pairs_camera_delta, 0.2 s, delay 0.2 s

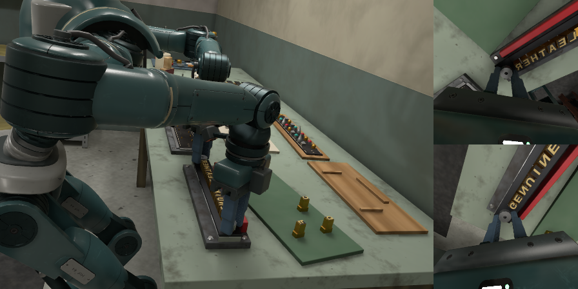R 27 133 651, -15 92 36, 54 -23 81, 25. L -37 26 896, -15 92 36, -55 23 -80, 25. Base. Camera 1201, 14 -92 -36

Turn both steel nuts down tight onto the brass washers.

R: position x=-4 y=+0 z=-2 rotation rx=-7.5 ry=+46.0 rz=+18.0 grip=-10 | L: position x=+4 y=+0 z=+3 rotation rx=-7.1 ry=+46.0 rz=+18.3 grip=-10 | base forward=+0 left=+0 turn_left=+0.0
